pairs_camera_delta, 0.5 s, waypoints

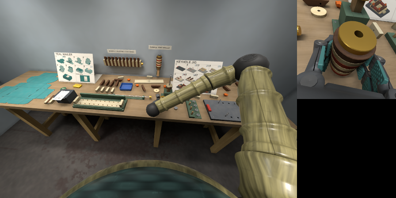R 113 30 828, 37 -15 92, 90 30 -31, 54. Base. Camera 657, 0 -72 -69

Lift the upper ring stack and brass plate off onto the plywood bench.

position x=+0 y=+21 z=+18 rotation rx=-0.2 ry=-0.1 rz=+0.1 grip=-10 | base forward=+0 left=+0 turn_left=+0.0
